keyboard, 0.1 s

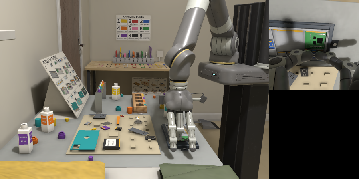R 155 380 905, 0 100 -2, 3 -2 -100, 5, tips 0 -16 158, 30 118 162, 0 12 160, -30 118 162. Camera 407, 0 23 97, 100 -2 0

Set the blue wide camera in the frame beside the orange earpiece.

> f1 x3
